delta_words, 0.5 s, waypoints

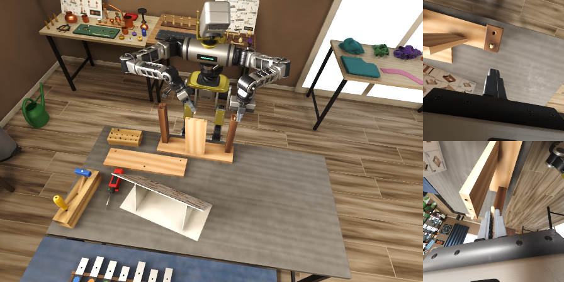R -26 847 883, 55 80 -23, -12 35 93, 6. L 194 812 794, 0 100 0, 99 0 -12, 0. Base. Camera 1921, 6 78 62, 100 -8 0

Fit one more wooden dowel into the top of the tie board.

R left 25 up 35 near 42 tipaway 16 cw 9 tipright 11 close 6 L right 0 tipaway 0 B499500500
